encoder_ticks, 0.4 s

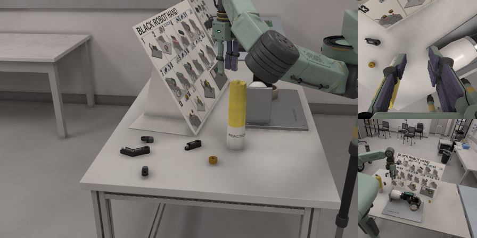R joints -54 108 59 119 58 105 -39, 566 -70 219, 0 -1 -100, -59 -80 1, 38. Torso joints 620. Base. Camera 512 1155 609, 15 -89 -43, -99 -16 -2
1435,3278,2720,3403,2704,3248,1609,38,620,0,0,2048

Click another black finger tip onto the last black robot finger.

1355,3284,2795,3260,2779,3257,1700,38,620,0,0,2048
